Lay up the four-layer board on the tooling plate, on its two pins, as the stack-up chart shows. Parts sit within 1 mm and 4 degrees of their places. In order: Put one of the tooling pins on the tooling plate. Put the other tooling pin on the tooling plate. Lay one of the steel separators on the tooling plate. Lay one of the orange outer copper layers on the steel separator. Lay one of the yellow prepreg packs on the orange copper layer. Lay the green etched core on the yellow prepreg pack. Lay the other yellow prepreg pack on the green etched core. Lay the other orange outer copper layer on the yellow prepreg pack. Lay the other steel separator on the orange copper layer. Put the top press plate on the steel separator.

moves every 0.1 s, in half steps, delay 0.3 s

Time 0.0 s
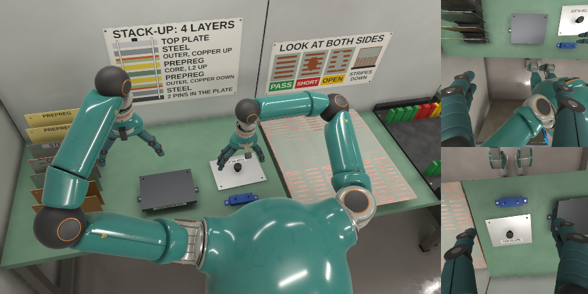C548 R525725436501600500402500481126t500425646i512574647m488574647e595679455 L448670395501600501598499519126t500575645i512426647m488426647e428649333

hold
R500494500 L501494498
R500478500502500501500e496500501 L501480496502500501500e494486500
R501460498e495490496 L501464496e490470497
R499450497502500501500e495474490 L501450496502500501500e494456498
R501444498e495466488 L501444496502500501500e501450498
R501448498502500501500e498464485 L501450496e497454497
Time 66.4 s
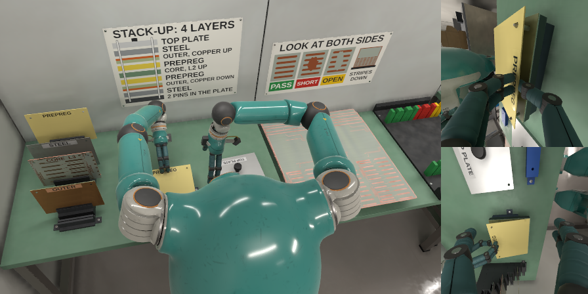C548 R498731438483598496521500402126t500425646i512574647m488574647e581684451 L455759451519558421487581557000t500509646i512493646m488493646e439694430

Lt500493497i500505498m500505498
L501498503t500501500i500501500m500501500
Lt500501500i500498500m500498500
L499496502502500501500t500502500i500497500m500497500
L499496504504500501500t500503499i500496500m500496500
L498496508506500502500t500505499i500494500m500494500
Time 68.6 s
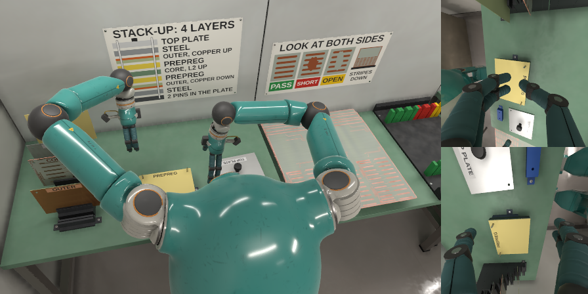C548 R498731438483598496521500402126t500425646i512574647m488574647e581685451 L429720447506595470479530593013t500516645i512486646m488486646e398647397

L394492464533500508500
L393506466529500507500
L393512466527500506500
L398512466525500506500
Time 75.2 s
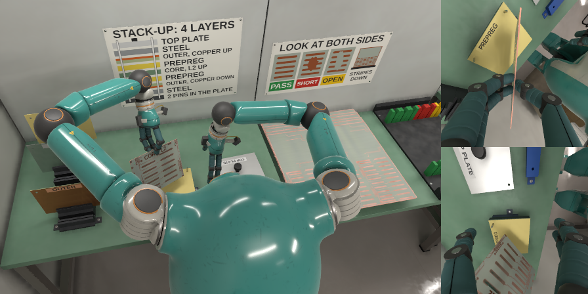C548 R498731438483598496521500402126t500425646i512574647m488574647e581684451 L453718439517588455566456440000t500506645i512493646m488492646e401656405

L505566512472520483500
L498550512478506491500
L498528506486500498500
hold
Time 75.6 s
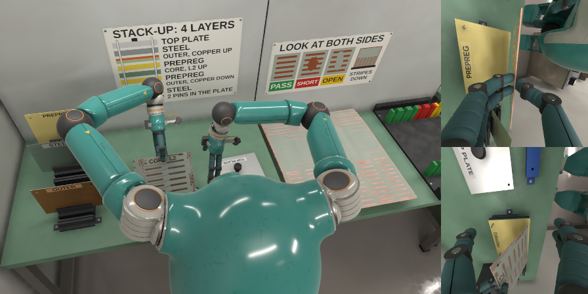C548 R498731438483598496521500402126t500425646i512574647m488574647e581685451 L458727439515576437519435426000t500507645i512493646m488492646e408668416

L500500500
hold
hold
hold
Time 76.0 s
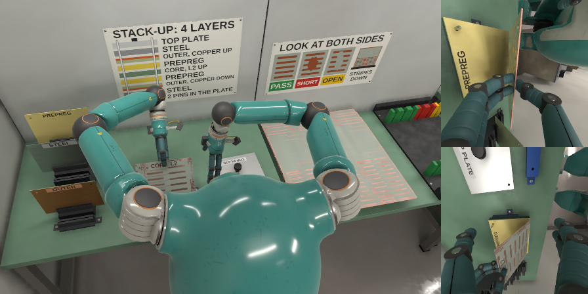C548 R498731438483598497521500402126t500425646i512574647m488574647e581684451 L458734441516568428515427434000t500507645i512493646m488492646e413675420

hold
L497514503500496500500
L495532509500494500500
L493546523
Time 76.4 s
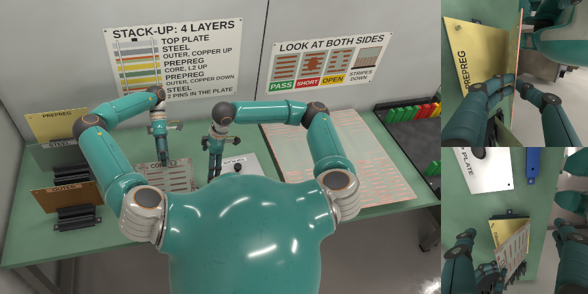C548 R498731438483598496521500402126t500425646i512574647m488574647e581684451 L458734441515568428515427433000t500507645i512493646m488492646e413675420

L491550535500498500500
L493552536
L494554532t500490496m500509497
L495552523
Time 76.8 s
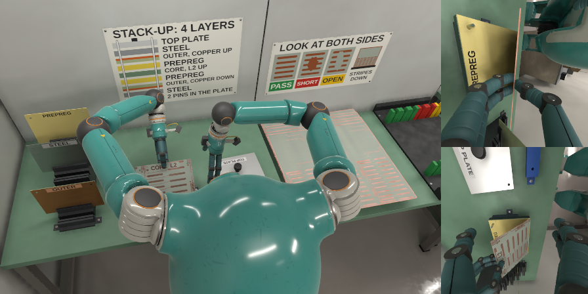C548 R498731438483598497521500402126t500425646i512574647m488574647e581684451 L457742444518568429517427434000t500506645i512493646m488492646e415679421

L495544515
L498524508
Lt500491496i500511494m500511495
hold
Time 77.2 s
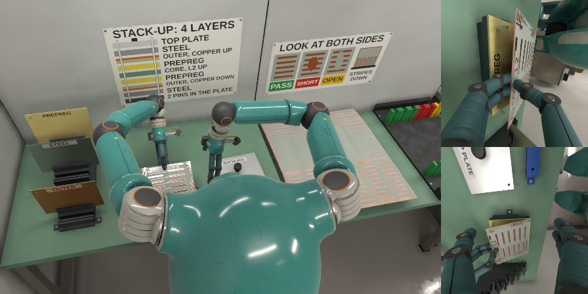C548 R498731438483598497521500402126t500425646i512574647m488574647e581684451 L455753450518568429517426434000t500506645i512492647m488491647e423687425

L500500500
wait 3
L501504503
L501508503
L500510500
L500510500
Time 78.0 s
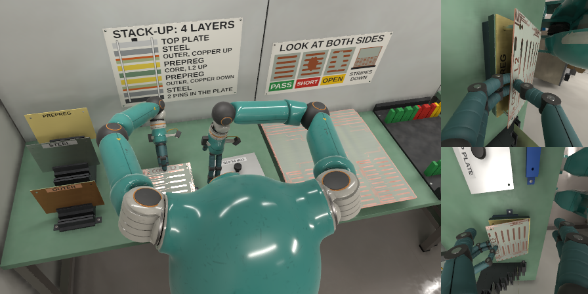C548 R498731438483598496521500402126t500425646i512574647m488574647e581684451 L455755451518568429517427434000t500506645i512492647m488491647e425689426

L502512501
L502514501
hold
L499502502
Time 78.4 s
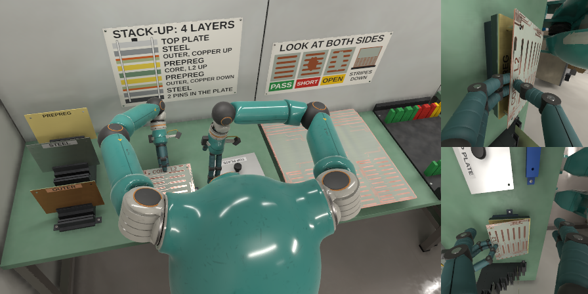C548 R498731438483598496521500402126t500425646i512574647m488574647e581684451 L455757451518568429517427434000t500506645i512492647m488491647e426690426

Lt500492497i500513494m500512494
hold
hold
Lt500496498i500506497m500506497
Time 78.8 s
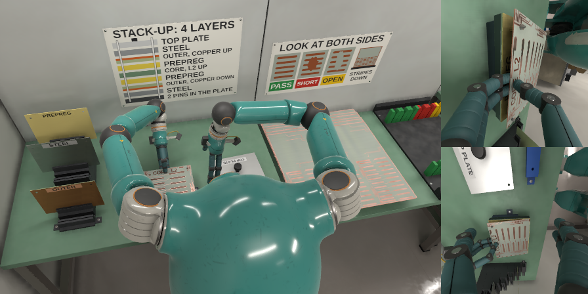C548 R498731438483598496521500402126t500425646i512574647m488574647e581684451 L455759451518568429517427434000t500506645i512491647m488491647e427691426

L500498500t500499500i500500499m500500501
L500496500t500501500i500498500m500499500
L499496502t500503500i500498500m500498500
L498496506504500501500t500504500i500497500m500497499
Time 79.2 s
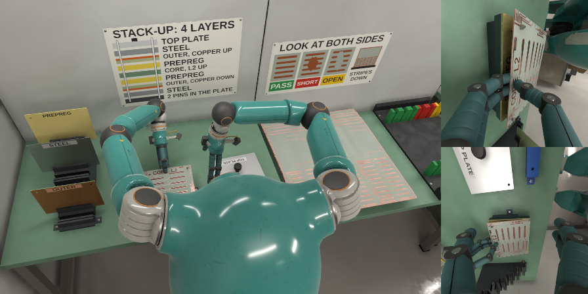C548 R498731438483598497521500402126t500425646i512574647m488574647e581684451 L455759451518568429517427434000t500506645i512491647m488491647e427691426

L498496508506500502500t500508500i500496499m500495499
L496498511508500502500m500496499
L498500514510500501500t500505501
L497496518514500502500m500500499
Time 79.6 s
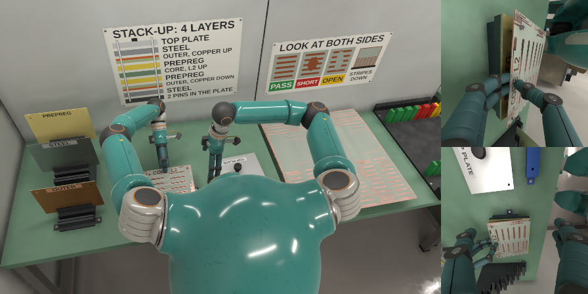C548 R498731438483598496521500402126t500425646i512574647m488574647e581684451 L455758452517569430517428433004t500509645i512488647m488488647e426691426

L496486520519500506500i500501500m500501500e480466496
L494458513523496507500e459444485
L491428503524486512500
L472414504517458526500m500501500
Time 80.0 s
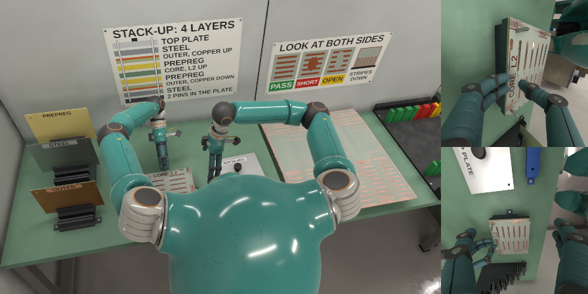C548 R498731438483598496521500402126t500425646i512574647m488574647e581684451 L455758455516574435518433428014t500515645i512485646m488484646e425688426

L453414508509430538500
L444414512505418544500
L443410514505412545500
L444410512505410545500e475428465
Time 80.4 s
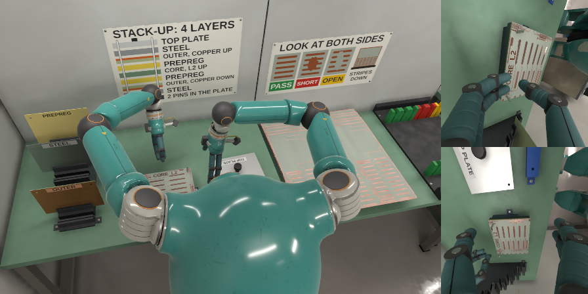C548 R498731438483598497521500402126t500425646i512574647m488574647e581684451 L451744457515585450537449423013t500516646i512486646m488485647e414674421

L444412512507410544500e484430465
L444416512509410538500e482442463
L444418512511408533500e482448459
L443436509516406522500e472460449
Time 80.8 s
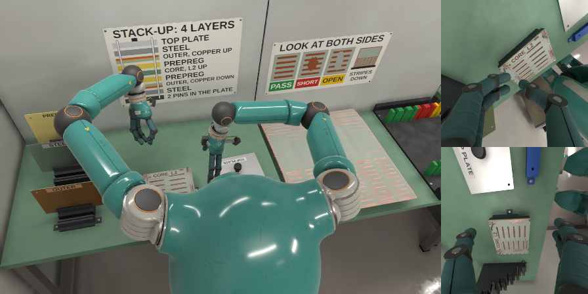C548 R498731438483598496521500402126t500425646i512574647m488574647e581685451 L439725461513592463589473464013t500516646i512486646m488485646e407659412

L445434510524404516500
L445438508527404513500
L446440510527404513500
L446442510528404511500
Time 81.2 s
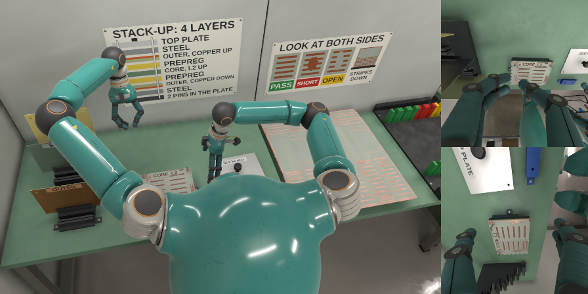C548 R498731438483598496521500402126t500425646i512574647m488574647e581685451 L427708464511597480595495530013t500516646i512486646m488485646e402648403

L443446509528408511500
L422460501525418506500e481486446
L404478491522432503500
L393494485517448499500
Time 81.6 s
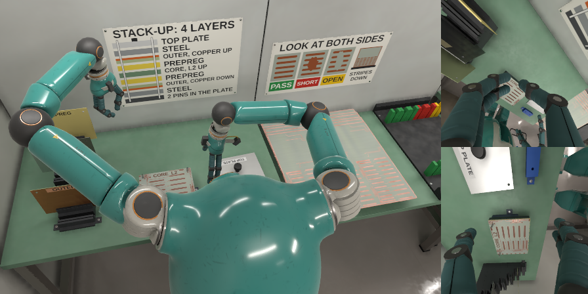C548 R498731438483598496521500402126t500425646i512574647m488574647e581685451 L414695466506599508552490585013t500516646i512486646m488485646e395642389

L390506482514464496500
L391512480512472495500
L395512480512474495500
L415510484511480497500
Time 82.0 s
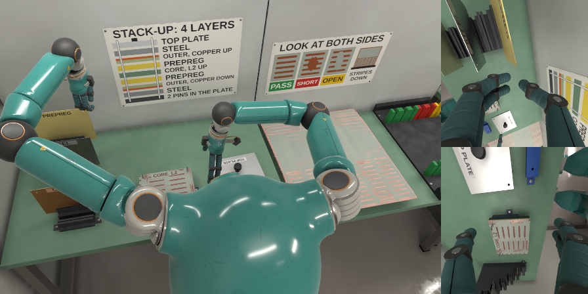C548 R498731438483598496521500402126t500425646i512574647m488574647e581685451 L394689466495597525503475597013t500516646i512486646m488485646e391642377

L441508488507486498500
L471504493
L492500500502498501500
hold
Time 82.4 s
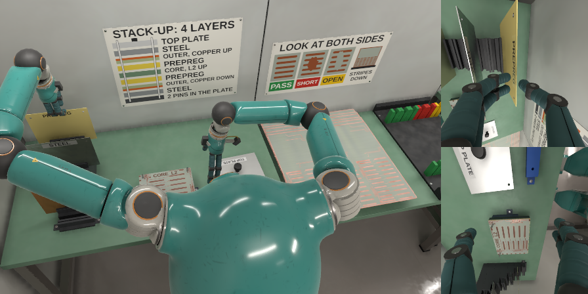C548 R498731438483598497521500402126t500425646i512574647m488574647e581685451 L372691462493594533483467593013t500516646i512486646m488485646e387646370

L502500501
hold
hold
hold
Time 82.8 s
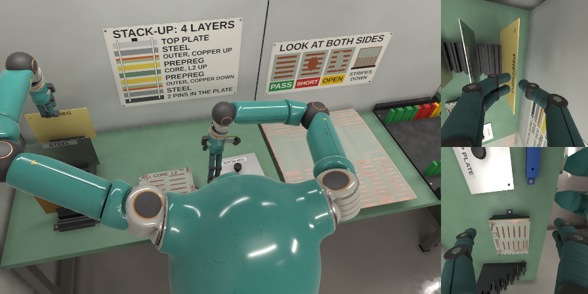C548 R498731438483598497521500402126t500425646i512574647m488574647e581685451 L368691461493594534480465592013t500516646i512486646m488485646e387646368

L499516510
L497532518
L498540514498500499500
L499534504
L501520498
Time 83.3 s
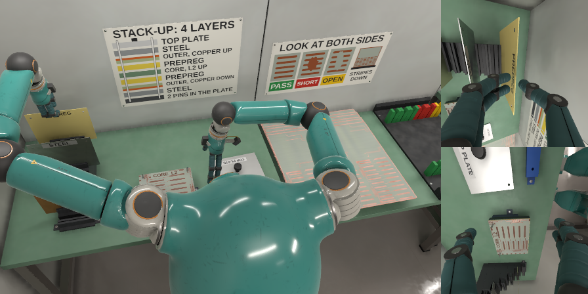C548 R498731438483598497521500402126t500425646i512574647m488574647e581685451 L368693462493594534480465592013t500516646i512486646m488485646e387646369

L501506498
hold
hold
Lt500495500i500504500m500504500
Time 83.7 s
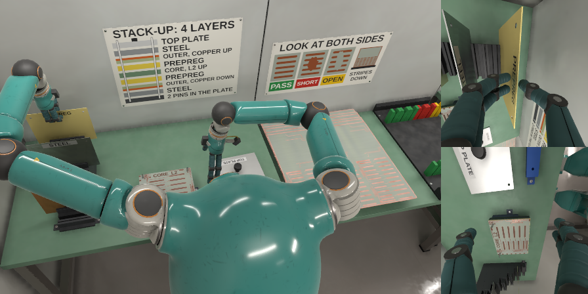C548 R498731438483598496521500402126t500425646i512574647m488574647e581685451 L368700464493594533480466592013t500516646i512486646m488485646e387648371

Lm500505500
Lt500494500i500505500
Lt500494500i500505500m500505500
Lt500494500i500505500m500505500
Lt500499500i500502500m500505500
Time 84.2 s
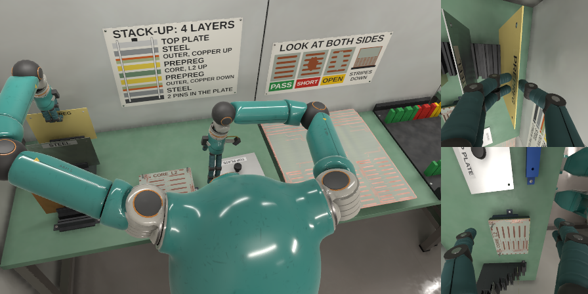C548 R498731438483598497521500402126t500425646i512574647m488574647e581685451 L368700464493594533480466592007t500512646i512488646m488488647e387648371

Lt500496498i500502499m500502499
Lt500491495i500506497m500505497
Lt500486493i500509496m500508496
Li500509496m500509496
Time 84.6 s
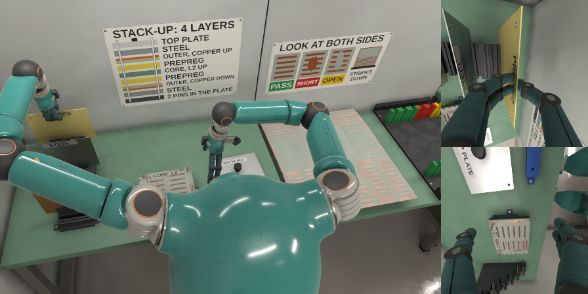C548 R498731438483598497521500402126t500425646i512574647m488574647e581685451 L368700463493594533480466592000t500509647i512491647m488492647e387648371

L500500500t500487494i500509496m500509496
hold
L500498500498500499500
L499486502486500498500e511486531
L498474506473500494500
L500470508464500493500
L500476506461500492500
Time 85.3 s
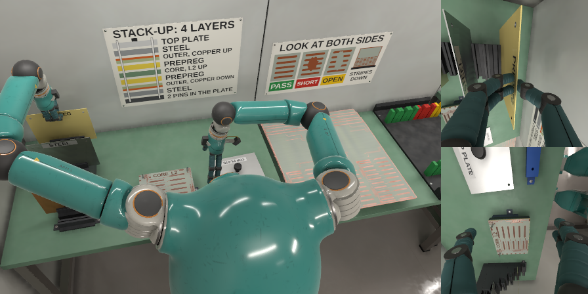C548 R498731438483598497521500402126t500425646i512574647m488574647e581685451 L368700463493594532480467592000t500507645i512492646m488492646e387648371

L506468506466500494500
L521456507482500497500
L544454512
L580474519
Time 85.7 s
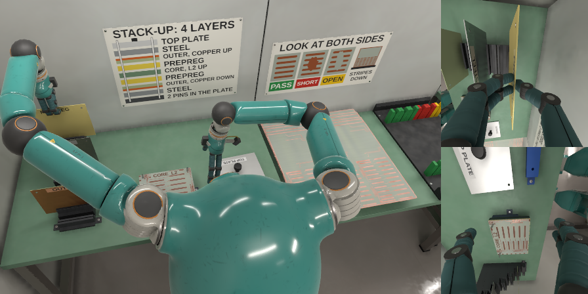C548 R498731438483598497521500402126t500425646i512574647m488574647e581685451 L368694464498600508479491597000t500506645i512492646m488492646e394645389

L609492526
L619500529
L620500531e521480519
L622500532
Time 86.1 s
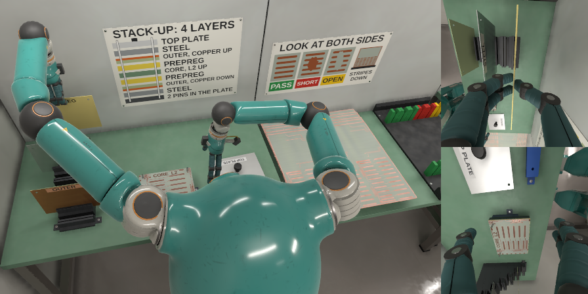C548 R498731438483598497521500402126t500425646i512574647m488574647e581684451 L378687467500600501479499598000t500506645i512492646m488492646e399642396

L621502523498498499500
L613514508492500498500
L601528486485500495500
L581550454477500495500
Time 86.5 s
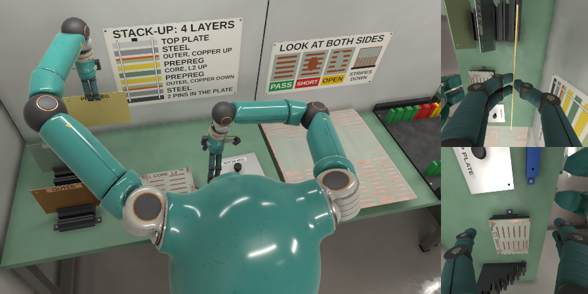C548 R498731438483598497521500402126t500425646i512574647m488574647e581684451 L405687473500600501479499598000t500506645i512492646m488492646e403638399

L566564431469500492500t500490495i500510496m500510496e496510501
L559568420467500492500
L561568421467500492500
L560570422465500491500
